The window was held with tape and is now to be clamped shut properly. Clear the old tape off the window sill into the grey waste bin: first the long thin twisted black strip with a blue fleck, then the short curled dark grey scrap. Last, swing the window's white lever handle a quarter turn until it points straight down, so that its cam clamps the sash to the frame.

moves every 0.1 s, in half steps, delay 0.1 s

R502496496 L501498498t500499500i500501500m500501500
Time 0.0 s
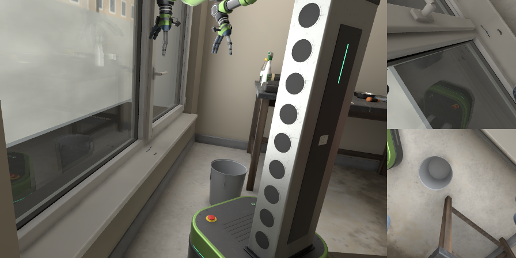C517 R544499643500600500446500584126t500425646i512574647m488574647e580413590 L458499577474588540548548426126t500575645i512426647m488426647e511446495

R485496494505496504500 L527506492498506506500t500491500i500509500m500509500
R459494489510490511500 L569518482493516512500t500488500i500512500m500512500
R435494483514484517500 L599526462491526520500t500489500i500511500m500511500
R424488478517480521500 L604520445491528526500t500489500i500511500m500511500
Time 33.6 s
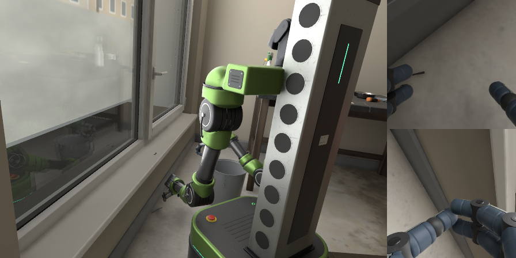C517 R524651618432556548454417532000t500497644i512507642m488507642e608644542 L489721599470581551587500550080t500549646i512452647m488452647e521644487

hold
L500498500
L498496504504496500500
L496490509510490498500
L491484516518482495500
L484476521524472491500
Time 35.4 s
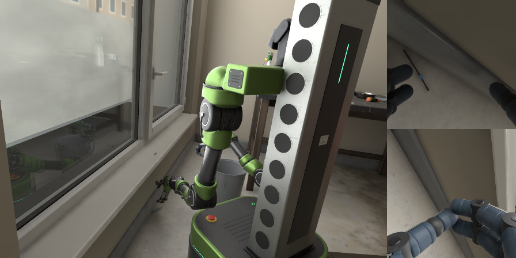C517 R524652618432556548454417532000t500497644i512507642m488507642e608644542 L470715593457584533474454585080t500549646i512452647m488452647e524645484

L548538455490452452500
L549532462488462458500
L543524471491470466500
L533514479493480475500
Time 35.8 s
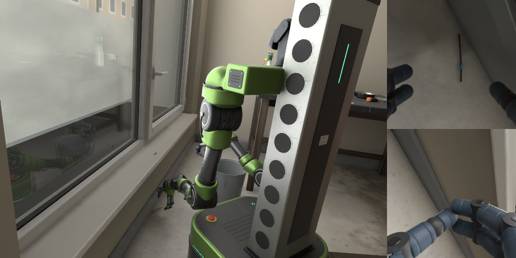C517 R524652618432556548454417532000t500497644i512507642m488507642e608644542 L477722586474595520440468573080t500549646i512452647m488452647e525645484

L518508488495490487500
L509502495
hold
hold
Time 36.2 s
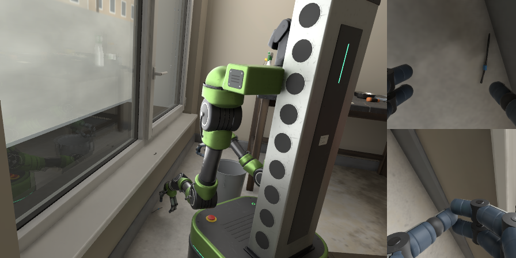C517 R524652618432556548454417532000t500497644i512507642m488507642e608644542 L482725582486598513428481567080t500549646i512452647m488452647e525645484

hold
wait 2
Lt500482500i500516500m500516500
Lt500479500i500511502m500511502
Lt500480499i500514500m500514500
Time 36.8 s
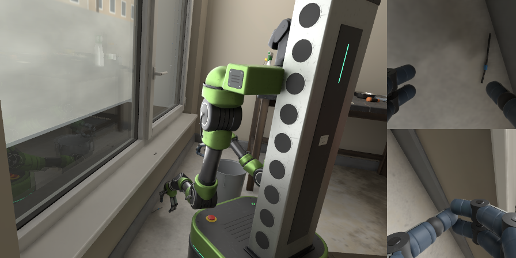C517 R524652618432556548454417532000t500497644i512507642m488507642e608644542 L482725582486598513428481567065t500541646i512459647m488459647e525645484

Lt500488499i500513500m500513500
Li500514499m500514499
Li500513499m500513499
Li500512499m500512499
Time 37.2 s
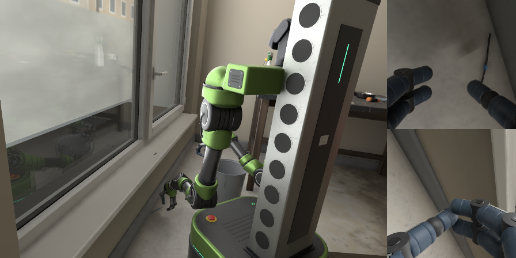C517 R524652618432556548454417532000t500497644i512507642m488507642e608644542 L482725582486598513428481567034t500525645i512474647m488474647e525645484

Li500512498m500512498
Li500512498m500512498
Li500512497m500512497
Li500511497m500511497
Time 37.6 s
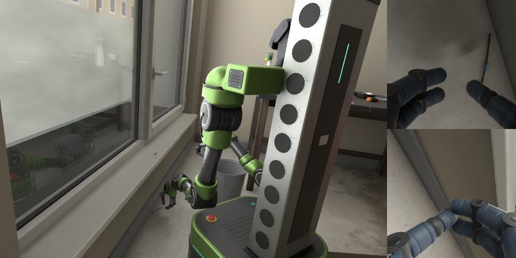C517 R524652618432556548454417532000t500497644i512507642m488507642e608644542 L482725582486598513428481567019t500524645i512488645m488488645e525645484

Li500508498m500508498
hold
Lt500498500i500507496m500507496
hold
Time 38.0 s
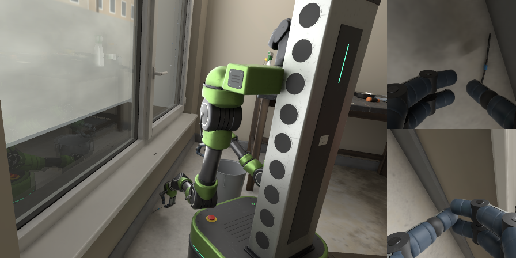C517 R524652618432556548454417532000t500497644i512507642m488507642e608644542 L482725582486598513428481567010t500524645i512497643m488497643e525645484

hold
hold
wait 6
L486512512502500501500
L474524524504498502500
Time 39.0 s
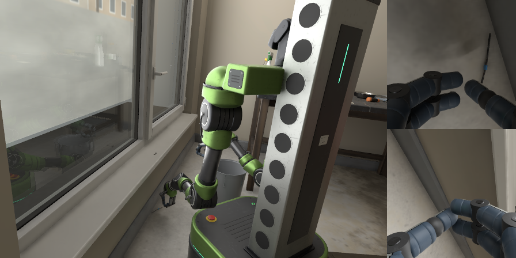C517 R524652618432556548454417532000t500497644i512507642m488507642e608644542 L482725582486598513428481567003t500522645i512502639m488502639e525645484

L464534532505498504500
L463536536505498504500
L463536534505498504500
L467534531
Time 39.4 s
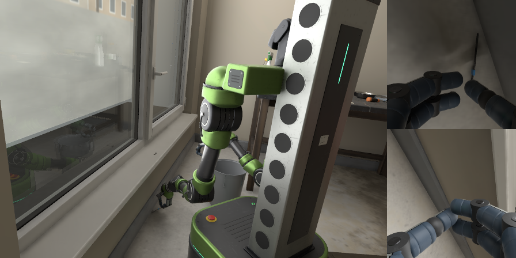C517 R524652618432556548454417532000t500497644i512507642m488507642e608644542 L477731588484598515428478566003t500522645i512502639m488502639e522643492

L474528524503500503500
L482524516
L490520509
L493518506
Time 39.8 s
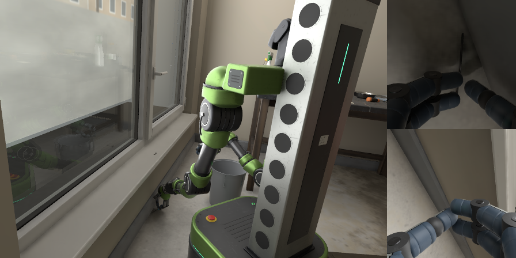C517 R524652618432556548454417532000t500497644i512507642m488507642e608644542 L472736592482597516428476565003t500522645i512502639m488502639e518639501

L497512503
hold
hold
Lt500501501
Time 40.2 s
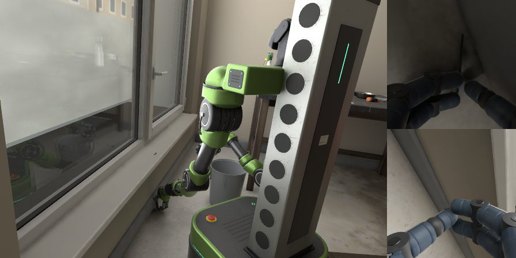C517 R524652618432556548454417532000t500497644i512507642m488507642e608644542 L472738592482597516428476565003t500522645i512502639m488502639e517638505

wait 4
L500496500t500499499
Lt500500499
hold
Lt500501499
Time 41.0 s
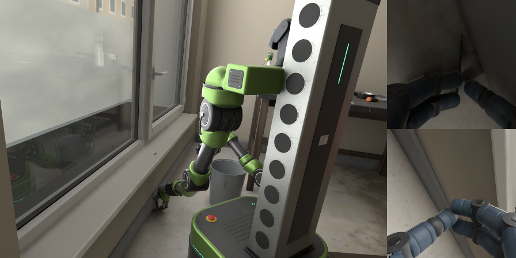C517 R524652618432556548454417532000t500497644i512507642m488507642e608644542 L472738592482597516428476566002t500522645i512502639m488502639e517638505

hold
L497498501t500502500
L497498501504500502500
L500500500507498505500t500502502
L502502501509498508500
L503504499510498511500
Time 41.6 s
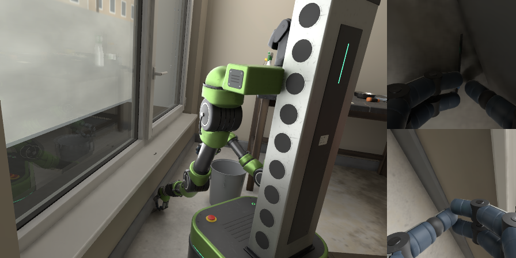C517 R524652618432556548454417532000t500497644i512507642m488507642e608644542 L472738592480596518429473565004t500523646i512502639m488502639e517638504

L504504500509500508500t500499500
hold
Lt500499499
hold
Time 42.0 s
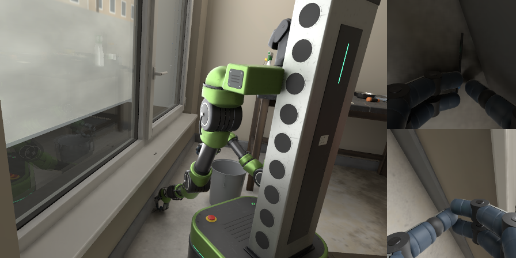C517 R524652618432556548454417532000t500497644i512507642m488507642e608644542 L472739592476594523430467563004t500523646i512502639m488502639e518638504

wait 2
Lt500504500
hold
Lt500504500
Lt500504500
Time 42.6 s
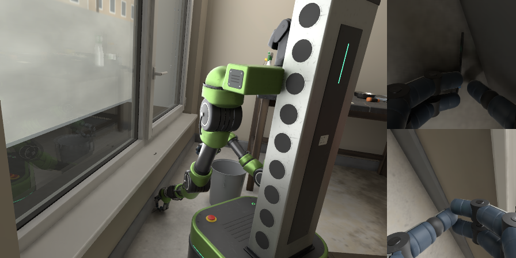C517 R524652618432556548454417532000t500497644i512507642m488507642e608644542 L472739592476594523430467563007t500526646i512502639m488502639e518638504

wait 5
L501500498
L501502498
L501504498
L501506498
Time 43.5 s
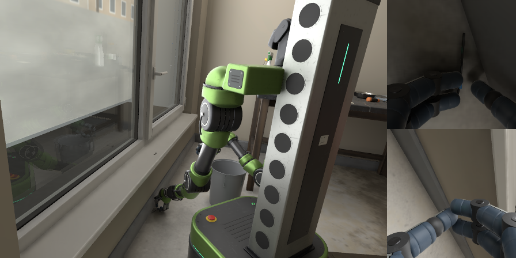C517 R524652618432556548454417532000t500497644i512507642m488507642e608644542 L472739592476594523430467563010t500529646i512502639m488502639e518638504

L503506499
L503506499
hold
L500504500
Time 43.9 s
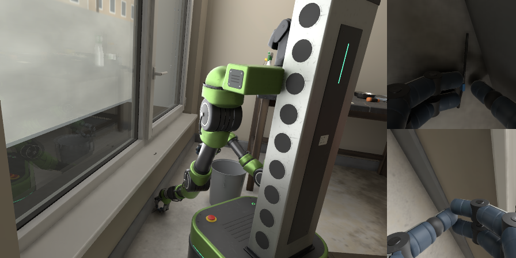C517 R524652618432556548454417532000t500497644i512507642m488507642e608644542 L473740592476594523430467563010t500529646i512502639m488502639e518638505

L500504500
L500504500
L501504498
L500498500
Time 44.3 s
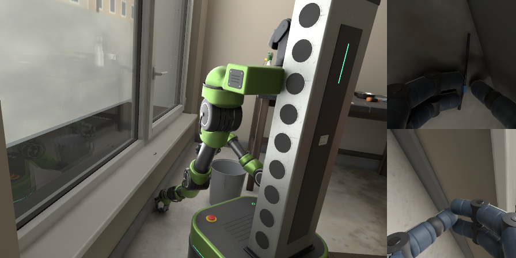C517 R524652618432556548454417532000t500497644i512507642m488507642e608644542 L472741592476594523430467563009t500529646i512503639m488503639e517637506

hold
Li500498501m500499501
Lm500499500
Li500498501
L501498498
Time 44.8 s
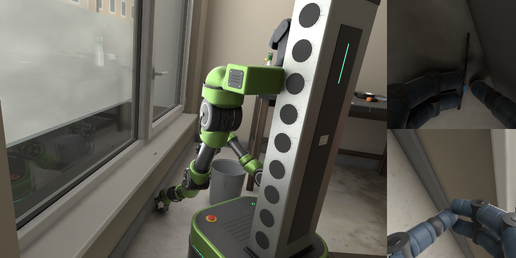C517 R524652618432556548454417532000t500497644i512507642m488507642e608644542 L472741592476594523430467563010t500529646i512502639m488502639e517637506

Li500498501
L499498497
Li500499501
L496500498
L496500498
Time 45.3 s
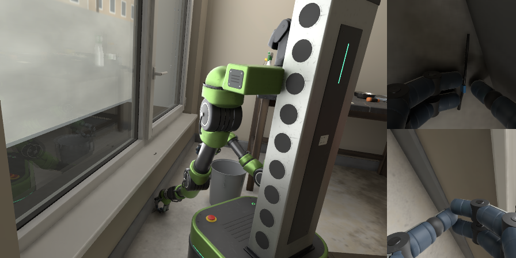C517 R524652618432556548454417532000t500497644i512507642m488507642e608644542 L472741592476594523430467563010t500529646i512502639m488502639e517637506

Li500501500
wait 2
Lm500501500
Lm500501501
Lt500495500
Lt500497501
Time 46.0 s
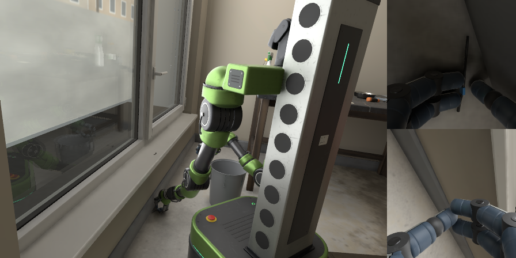C517 R524652618432556548454417532000t500497644i512507642m488507642e608644542 L472741592476594523430467563009t500529646i512503639m488503639e517637506

Lt500497501
Lt500497501m500499500
hold
Lt500497500
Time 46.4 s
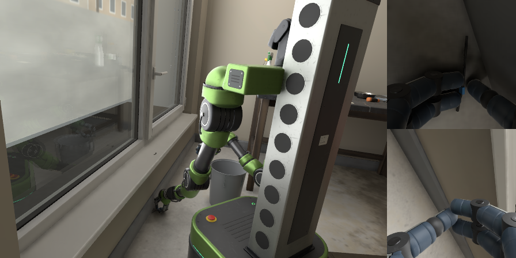C517 R524652618432556548454417532000t500497644i512507642m488507642e608644542 L472741592476594523430467563005t500525647i512503639m488503639e517637506

L501502498t500496500
Lt500495500
Lt500494499
Lt500493498
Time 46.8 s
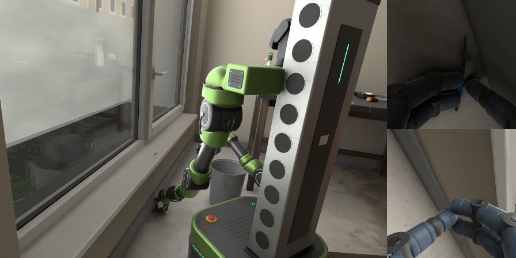C517 R524652618432556548454417532000t500497644i512507642m488507642e608644542 L472741592475594523430466563004t500524647i512503639m488503639e517637506

Lt500493498
Lt500493498
Lt500493498
Lt500493498
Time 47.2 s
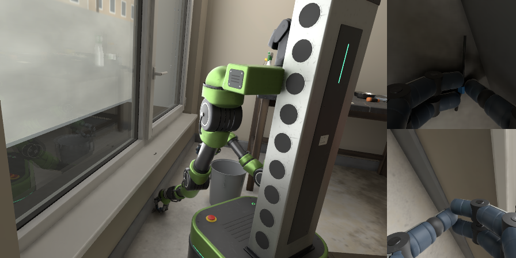C517 R524652618432556548454417532000t500497644i512507642m488507642e608644542 L471741592475594523430466563002t500522646i512503639m488503639e517637506

Lt500490498
L502504494501500503500t500490498
L504506495503500503500
L504508495504500506500t500491498
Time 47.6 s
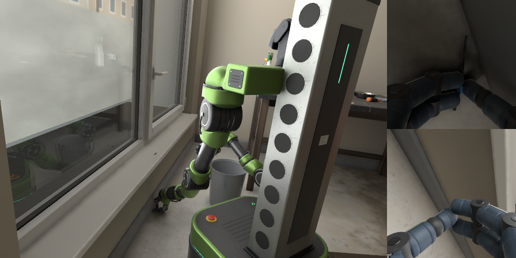C517 R524652618432556548454417532000t500497644i512507642m488507642e608644542 L471740592474594524430465563000t500519646i512503639m488502639e517637506

L504508495507500505500t500490498m500501499
L504508495505500504500
Lt500490497m500502498
Lt500489496
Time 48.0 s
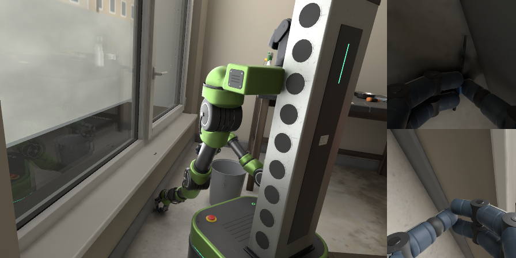C517 R524652618432556548454417532000t500497644i512507642m488507642e608644542 L471741592471592527432460561000t500518646i512502639m488502639e518637506

Lt500488496
Lm500503499
L505506493t500498500m500501501
Lt500496499
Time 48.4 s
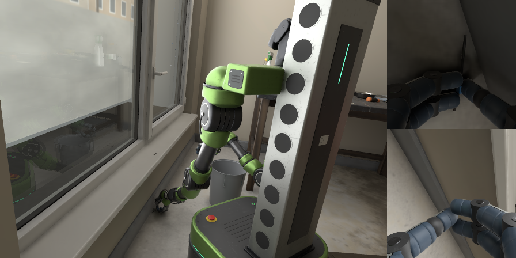C517 R524652618432556548454417532000t500497644i512507642m488507642e608644542 L471741592470591527432460561000t500517646i512502639m488502639e518637507

L504504495t500494498
L502502496t500492497
hold
L502500496m500499500
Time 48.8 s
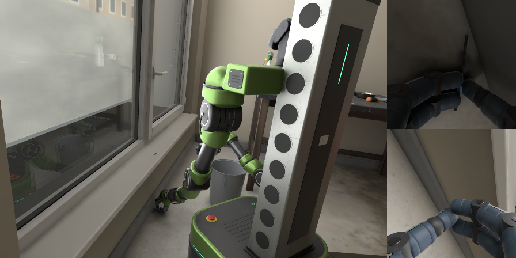C517 R524652618432556548454417532000t500497644i512507642m488507642e608644542 L472741592471592527432460561000t500518646i512502639m488503639e518637506

L502498496
L502496496
L501496498i500502499m500500499
L500494500t500494498
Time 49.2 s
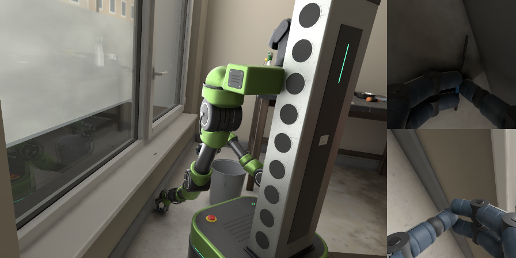C517 R524652618432556548454417532000t500497644i512507642m488507642e608644542 L472740592471592527432461561000t500516645i512501640m488501640e518638505

L500490500m500502498
L500488500
L500486500
L500486500
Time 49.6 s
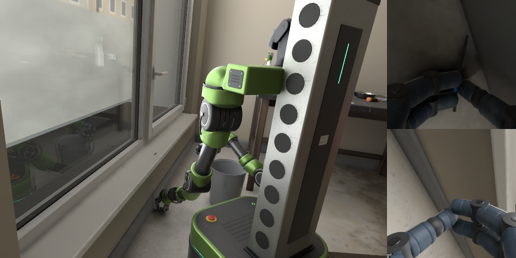C517 R524652618432556548454417532000t500497644i512507642m488507642e608644542 L472739592471592527431461561000t500515645i512501640m488500639e519639503

L500484500
hold
hold
hold
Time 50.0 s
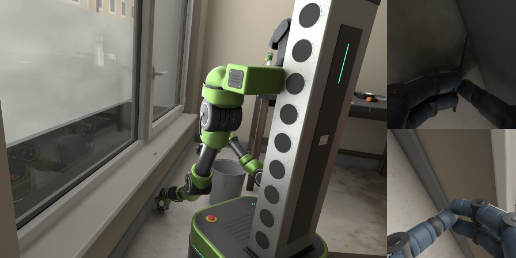C517 R524652618432556548454417532000t500497644i512507642m488507642e608644542 L472737592471592527431461561000t500515645i512501640m488500639e519640501

hold
R514512493499502502500 L507478494
R530528487499502506500 L514458488
R550544476498504510500 L525434491498502499500
R562552468498506514500 L535420500496506498500
